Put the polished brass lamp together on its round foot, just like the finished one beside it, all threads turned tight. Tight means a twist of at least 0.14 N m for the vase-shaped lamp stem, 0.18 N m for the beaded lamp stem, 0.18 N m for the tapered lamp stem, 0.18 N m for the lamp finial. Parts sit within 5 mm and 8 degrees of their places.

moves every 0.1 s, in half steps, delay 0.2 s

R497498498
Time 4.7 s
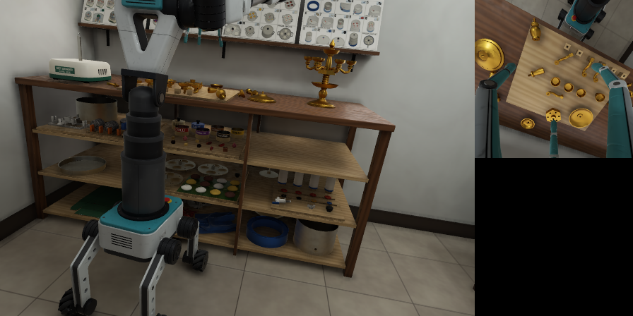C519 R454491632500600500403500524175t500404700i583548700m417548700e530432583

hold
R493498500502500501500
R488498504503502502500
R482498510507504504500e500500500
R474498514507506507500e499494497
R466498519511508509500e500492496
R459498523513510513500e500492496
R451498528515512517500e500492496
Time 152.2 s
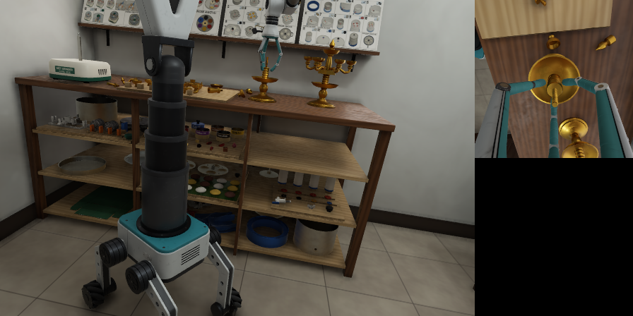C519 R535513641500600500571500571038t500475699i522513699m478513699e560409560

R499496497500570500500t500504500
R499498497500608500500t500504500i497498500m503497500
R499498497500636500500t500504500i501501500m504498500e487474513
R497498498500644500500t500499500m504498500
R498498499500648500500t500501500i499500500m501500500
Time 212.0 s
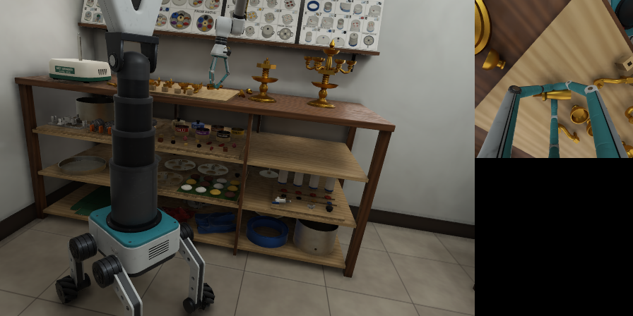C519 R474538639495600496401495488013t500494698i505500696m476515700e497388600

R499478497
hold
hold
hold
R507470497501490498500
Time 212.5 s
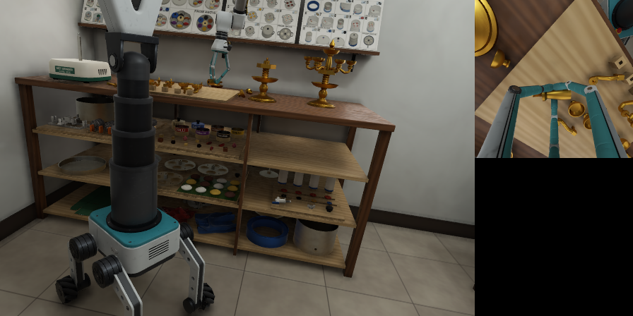C519 R474535639495600496401495488012t500495698i505500696m477515699e497386597

R515446495503474495500
R527432496508444488500
R533438493509418482500
R537448495508400477500
R538456496503394473500
R535462497500392471500
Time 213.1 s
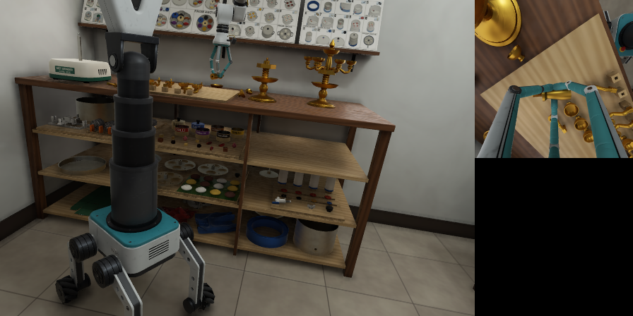C519 R480524639505600501415505447012t500495698i505500696m477515699e496377590

R535466494494392468500e490486494
R532468494491394466500
R529470495487396465500
R529470495482398465500
R528472494479398463500
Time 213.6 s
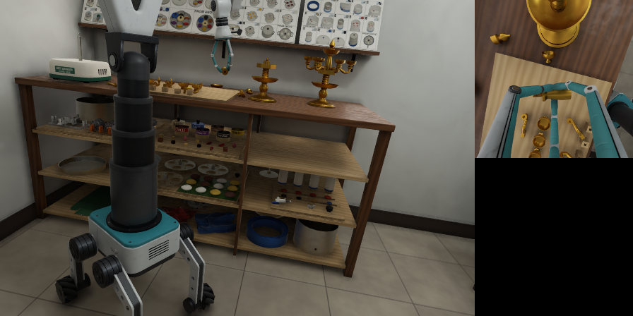C519 R488518639523597508475514404012t500495698i505500696m477515699e491371588

R528472494475400460500t500519492m533478485e499502502
R526474493472402458500e516512501
R524474496468404458500e522518502
R526474493464406456500e517518506
R525474495461408454500e509516513
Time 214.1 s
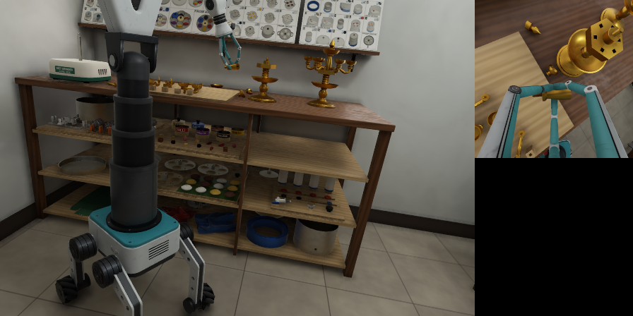C519 R495512639541590516551492414012t500495698i505500696m477515699e491370587

R525476495458410451500e487506520
R527476496451412450500e488510523
R525476495450416449500e482510524
R524476496446418447500e474508529
R526476493445422445500e479512529
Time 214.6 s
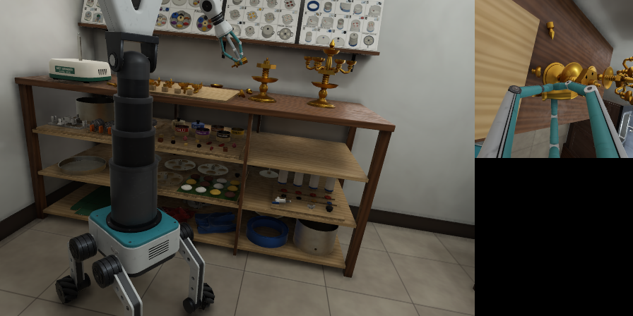C519 R502507639558578523581448475012t500494698i505500696m477515699e490371589

R525476495440424445500e473512530
R525478495437428443500
R528478494435432442500e466514538
R527476496432436440500e468518539
R527476496429440440500
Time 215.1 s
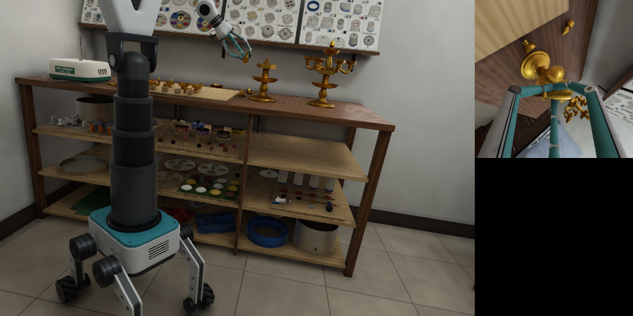C519 R510501639573562530542426552012t500494698i505499696m477515699e482372596

R530476493427442439500e460520541
R529476495426446438500e462522540
R529476495424450437500e456526543
R532474494422454436500t499519492m531476486e440526545
R532472494421458435500e455532540
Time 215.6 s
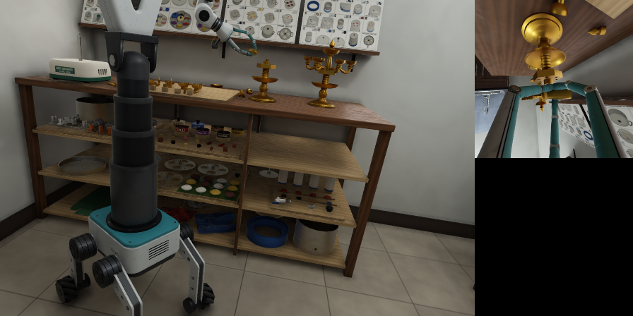C519 R517495639583544534482463591013t500494698i506499696m479516699e474376604

R534472496419464434500m528474486e461532539
R538472496416468434500e454536539
R541470495416472434500e463536536
R543466496415476433500m528473486e467536533
R551468495416482434500e466544535
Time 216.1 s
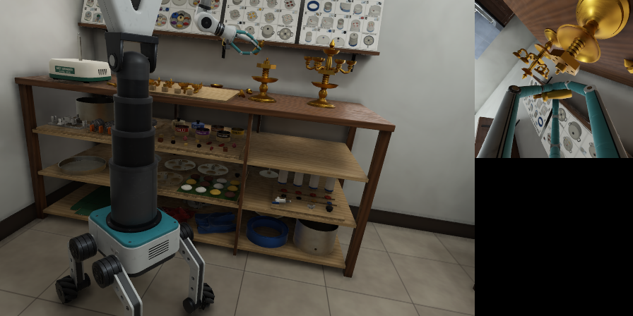C519 R525489639590524537456538581013t500494698i506498696m480516699e463381612

R558474495421486438500
R544498498445492455500t500520492m527472486
R527522496
R512530496
R505520496
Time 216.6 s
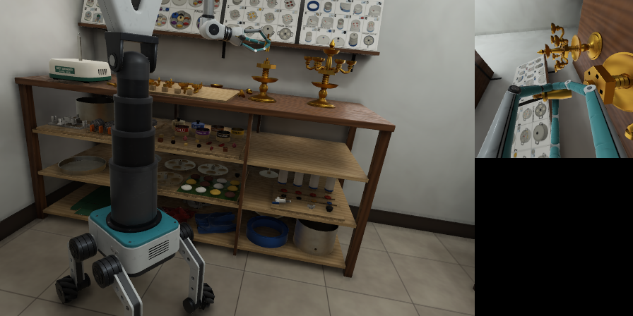C519 R535485639592507538474585545013t500494698i505499696m479515699e456391620

R500506496
hold
hold
hold
hold
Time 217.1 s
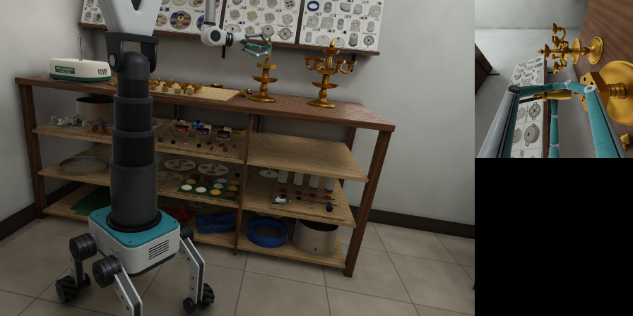C519 R536489638592507538474585545013t500494698i505499696m478514699e458394621

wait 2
R499500497504496500500
R501504498510492499500
R502510497514488500500
R502512497513490499500
R502510497
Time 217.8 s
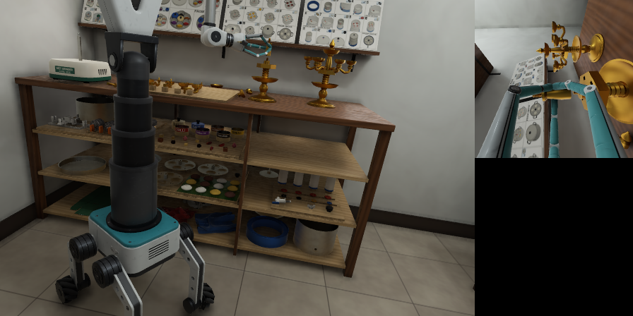C519 R536490639590505543472583549013t500494698i505499696m478514699e459397623

R500508496
R499508497
R499508497
R499506497
R500506496
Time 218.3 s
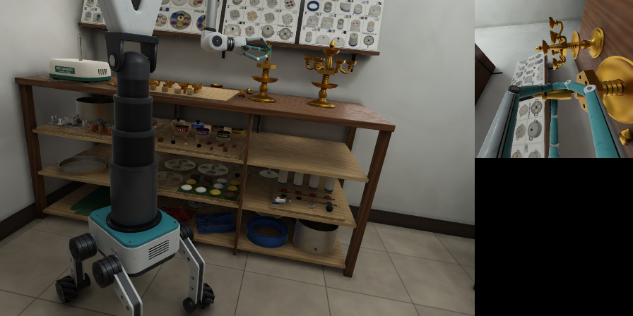C519 R536492639590504544472582550013t500494698i505499696m478514699e462402624

R500506496
Rm528473486
hold
hold
Rt500511496i487495495m516485494
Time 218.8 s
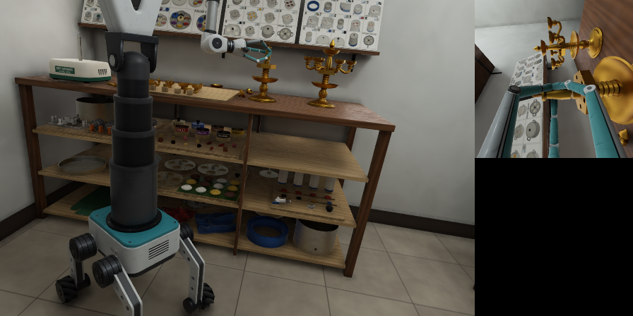C519 R536494639590504544472582550014t500493699i506498696m477515699e462403625

Rt500501500i499500500m502499500
Rt500499500i501500500m499500500
Rt500499500i501501500m499500500
Rt500498499i501501499m499500499
Rt500498500i502502500m499500500
R499500497t500488500i510508501m493503500
Rt500481501i519515503m488506500
Rt500478501i521516503m485508500
Rt500482500i517512502m486507500
Rm493504500
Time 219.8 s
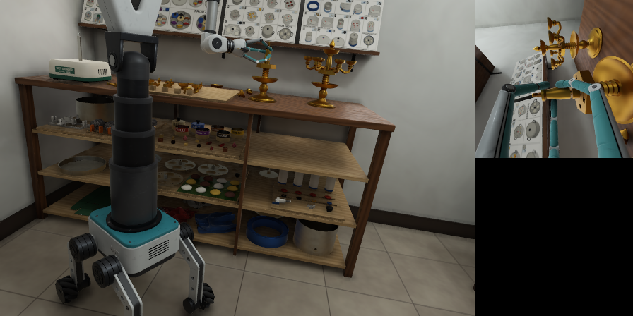C519 R536494639590504544472582550045t500475699i521510698m467520699e463403625

Rt500495500i505504500m498501500
R499494497498500503500i504504500m502499500
R495490497496500509500i503505500m503498500
R492484495493500515500i503505501m504498500
R491480492490500520500m504497500
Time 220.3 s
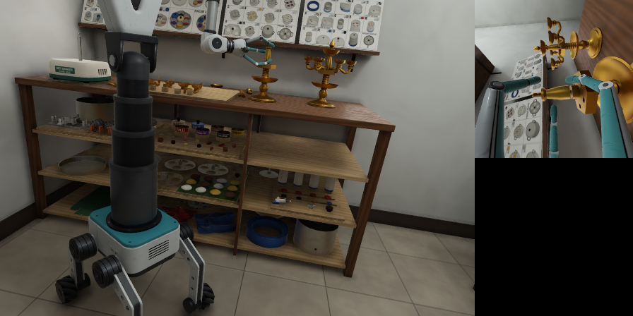C519 R536494639590505544471582549071t500461700i534517699m458524699e462401624

R491478492490500522500i499500500m504497500
R492476495490502527500i498498500m504497500
R492476495494504532500m504498500
R493476496502506537500
R494476494510510544500
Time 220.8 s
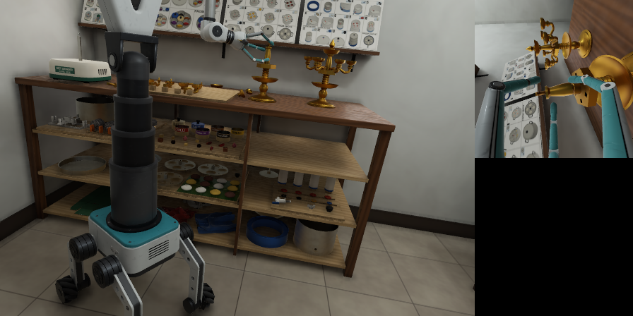C519 R534491638587522543458580544067t500461700i534521700m464520699e457384616

R498476496520516551500e555406403
R500478500526522552500e581416393
R503484499527526551500e589436398
R504486500527526546500e604458398
R503488502527528543500e633480388
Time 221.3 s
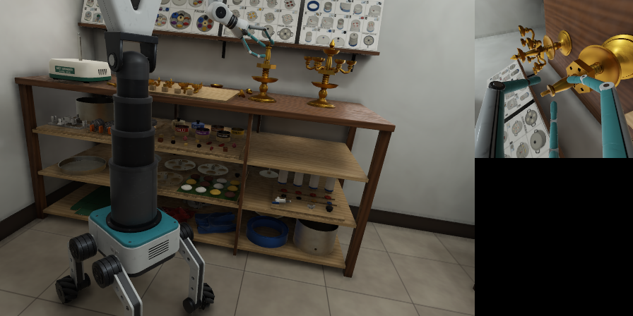C519 R532488638579548538439552560065t500461700i534520700m466520699e467364594

R503490502529530544500e658504380
R507492500529534544500e669530378
R506492502530538546500e668556380
R507494504532546549500e663582383
R508496505534554555500e653606391
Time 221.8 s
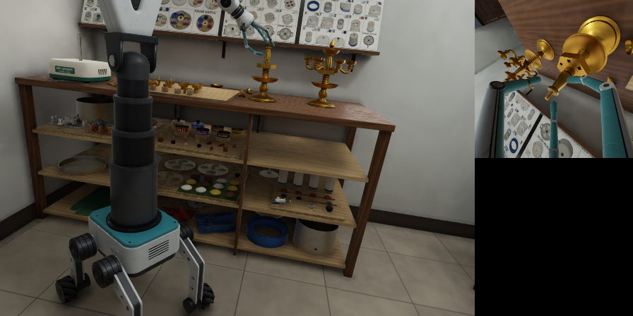C519 R533487639568565533445516582065t500461700i534520700m466520699e498364567

R510498506534562558500e623608412
R510500506532570561500e593598436
R511504509529572559500e564580463
R511506509521572556500e548566481
R511510509514566552500e535558497
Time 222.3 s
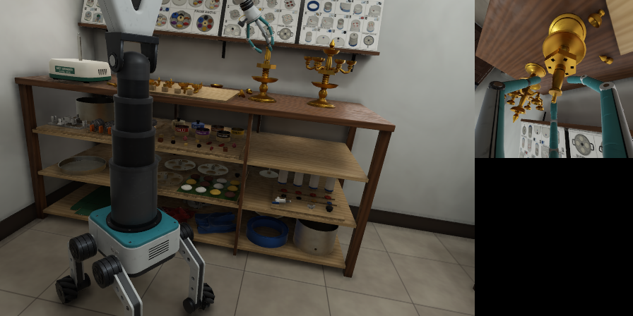C519 R534489639550583524491477597065t500461700i534520700m466520699e523384547

R511510509509558546500e530554505
R511512509502548542500
R509512508498538537500
R507514507493526533500
R506514506491516530500
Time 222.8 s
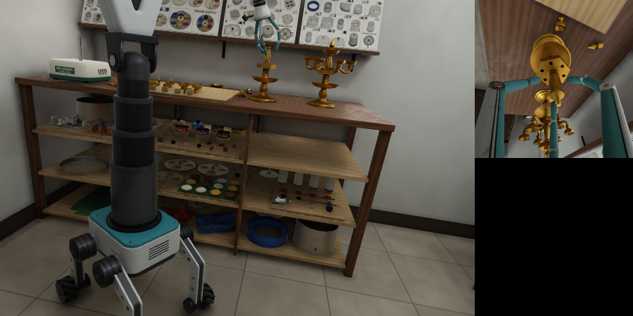C519 R535493641526596513541477588065t500461700i534520700m466520699e530395546

R504514505487508527500
R504514505487504525500
R504512505489500521500
R502512504491500518500
R500506500494500513500
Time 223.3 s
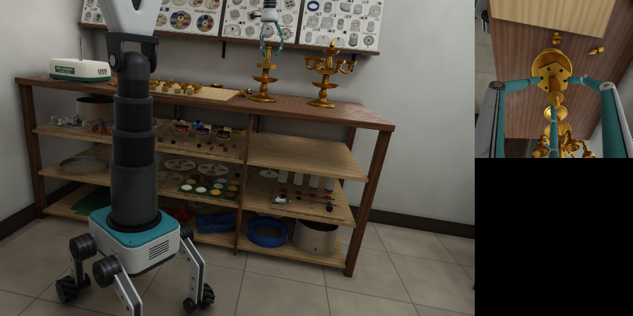C519 R536496642506600503551495586065t500461700i534520700m466520699e533404551

R498502499
hold
hold
hold
hold
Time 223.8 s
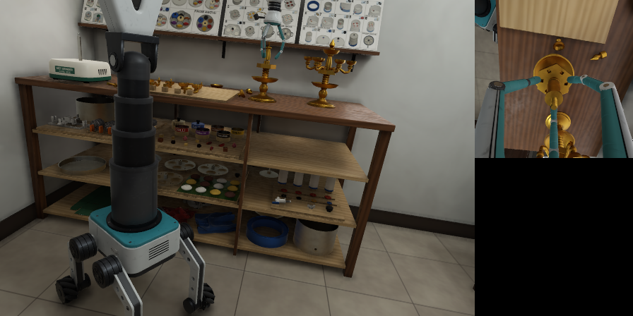C519 R536498642500600500551500586065t500461700i534520700m466520699e533406552

hold
R496498500
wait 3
Rt500505500i496497500m504498500
hold
Rt500505500i495497500m504498500
Rt500505500i495497500m504498500
Rt500505500i495497500m504497500
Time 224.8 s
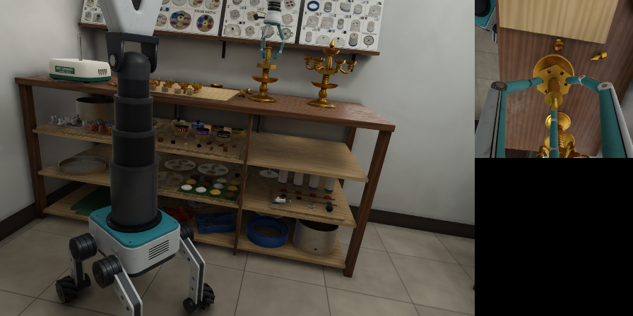C519 R536498642500600500551500586057t500466700i530517700m469518699e533406552

Rt500505500i495497500m504497500
Rt500505500i495497500m504497500
Rt500505500i495497500m504498500
Rt500505500i495497500m504498500
Rt500505500i495497500m504498500
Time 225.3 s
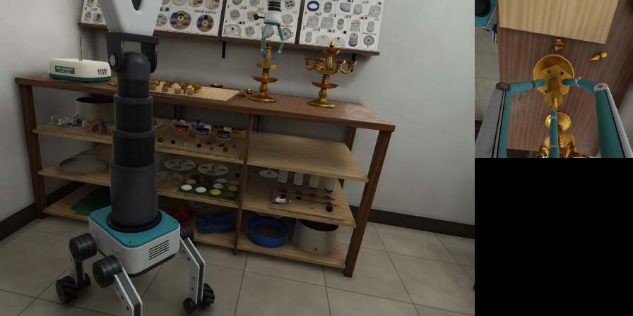C519 R536498642500600500551500586040t500474700i522513700m475514699e533406552

Rt500505500i495497500m504498500
Rt500505500i495497500m504498500
Rt500505500i495497500m504498500
Rt500500499i499500500m504498500
Rt500499499m504498500
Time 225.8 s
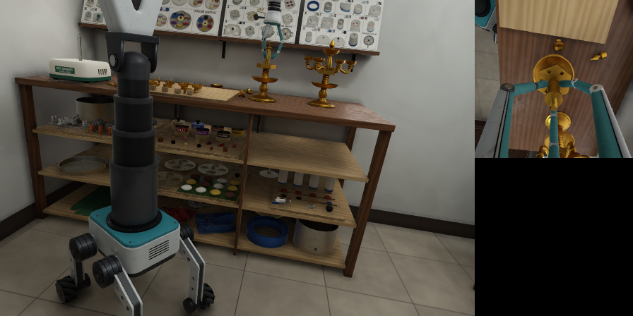C519 R535498642500600500551500586027t500480700i516509700m482510699e533406552

Rm504498500
Rt500503499i495497498m503498499
Rt500514496i481489492m517490493
Rt500522493i471483487m527485488
R496496500t500521493
Rm525486489
Ri472484488
hold
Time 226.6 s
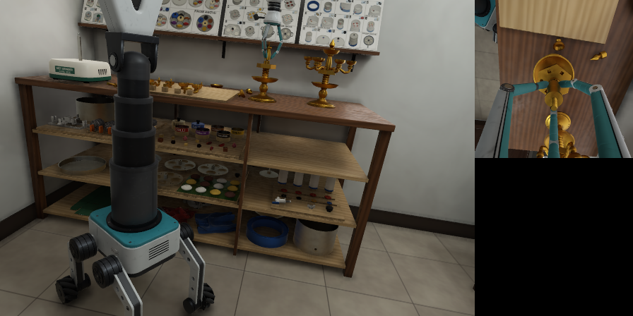C519 R536498642500600500551500586022t500482698i515509699m485508699e533406552

Rm525487489
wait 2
R497496501500512500500
R497496501500530500500
R496496500500570500500
R496496500498608499500t500523492i469482486m530486487
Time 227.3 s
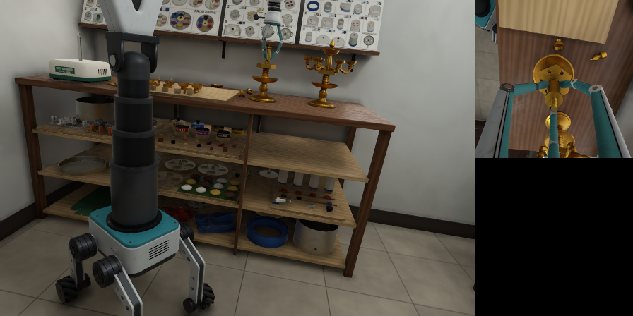C519 R536498642500600500556500583022t500481698i515509699m485508699e533406553

R496496500498636499500t500526490i466480483m533484484
R496496500500644500500t500524491i468481485m531485486
R497496501500646500500t500525490i466480483m533484484
R497496501500648500500t500528489i462478480m537482481
R497496501500648500500e478470526
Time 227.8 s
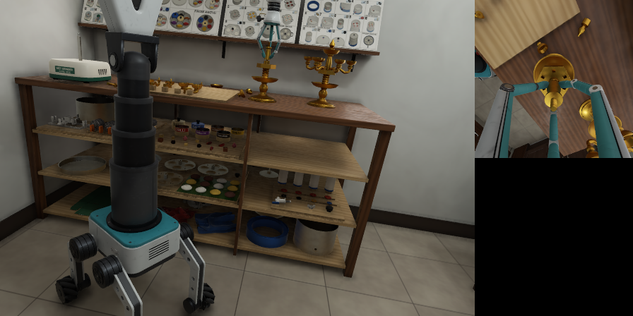C519 R535498642500600500599500514022t500482698i515509699m485508699e529398555

R497496501500648500500m537482482
R497496501500648500500t500527490
R500496500500648500500
R498496499500648500500
R498496499500646500500
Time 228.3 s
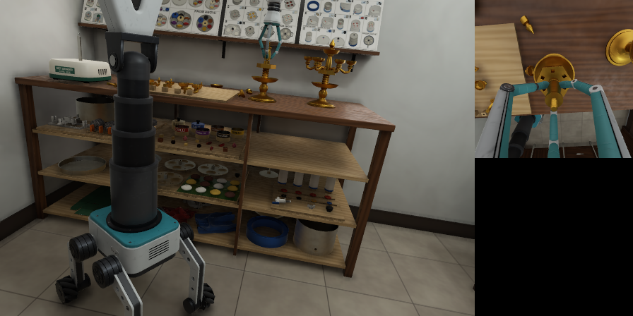C519 R535498642500600500546500411022t500483698i515510699m485508699e523388559

R498496499500646500500
R498496499500648500500t500523491i466479483m534485484
R498496499500648500500t500517494i473483488m527489489
R498496499500648500500
R498496499500646500500i471483487
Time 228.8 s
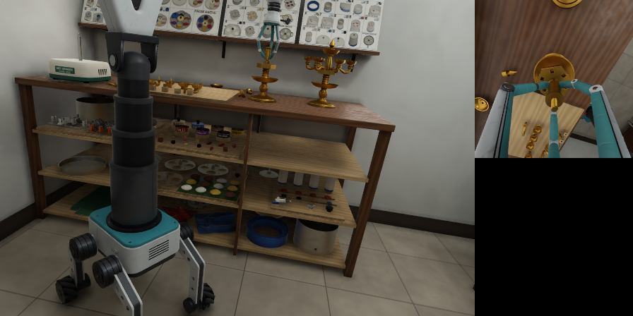C519 R535498642499600500440499420022t500483698i515509699m486509699e514378566

R498496499500646500500
R498496499500646500500
R498496499500648500500
R498496499498648499500t500520494i468484486m527487488
R497496498498648499500t500518494i469485487m525487489
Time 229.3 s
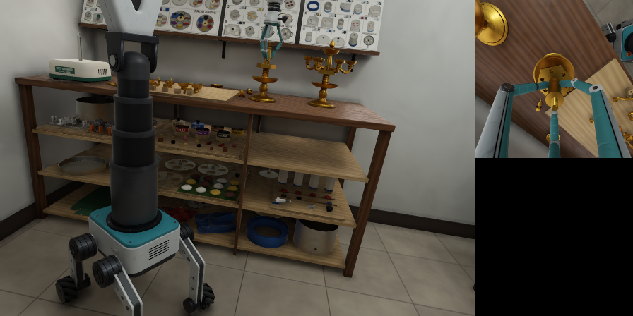C519 R535498642499600500400499507022t500482698i516509700m486510699e502371575

R497496498500646500500t500521493i466483485m529485487
R497496498501640498500t500520493i468484486m527487488e448500552
R498496499501608498500t500523492i465482484m531485486
R498496499500570500500t500526490i461480481m534483483
R498496499500534500500t500527489i460480479m536482482
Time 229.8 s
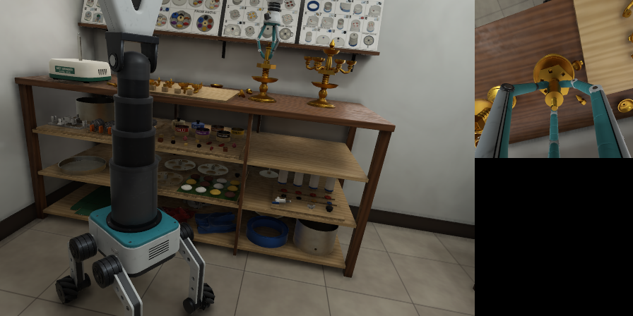C519 R535498642500600500461500592022t500482698i516509699m486509699e488368586

Rm536483482
hold
hold
R497494501500496500500t500520493i469484487m528487488
R497494501500492500500t500507498i489494497m510495497
